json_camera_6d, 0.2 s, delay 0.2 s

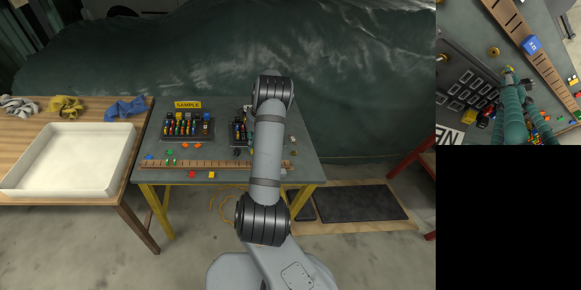R 160 10 946, 0 67 74, 0 74 -67, 17. Base. Head 0 49. Camera 756, 0 -66 -75
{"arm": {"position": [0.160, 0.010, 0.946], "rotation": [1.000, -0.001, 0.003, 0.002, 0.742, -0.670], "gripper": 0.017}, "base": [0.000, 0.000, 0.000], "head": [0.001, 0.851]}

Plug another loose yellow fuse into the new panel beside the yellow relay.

{"arm": {"position": [0.161, 0.015, 0.955], "rotation": [1.000, -0.001, 0.003, 0.003, 0.743, -0.670], "gripper": 0.008}, "base": [0.000, 0.000, 0.000], "head": [0.002, 0.851]}
